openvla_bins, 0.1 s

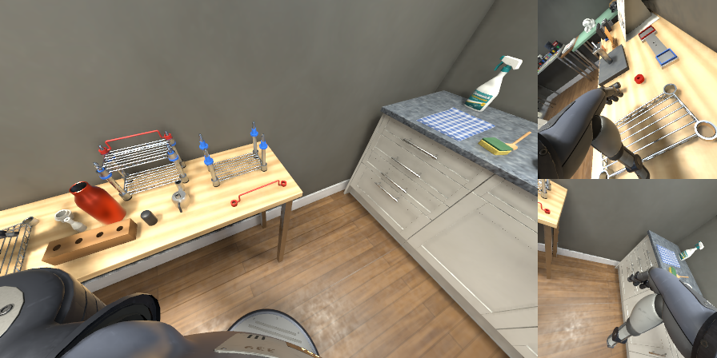R 503 110 247, 0 67 74, 10 -74 67, 96, tips 15 -12 123, 21 106 124, 4 106 125, -13 107 122, -28 104 102. L -821 197 509, -5 66 75, 83 -39 40, 96, tips 15 27 114, 21 -120 116, 4 -119 118, -13 -119 114, -29 -117 93. Camera 577, 0 -68 -74

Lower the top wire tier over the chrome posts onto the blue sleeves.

128 128 128 128 128 128 255 128 128 128 128 128 128 128 128 128 128 128 128 128 128 128 128 135 135 128 128 128 255 128 126 128 128 130 129 128 130 128 128 129 129 128 129 129
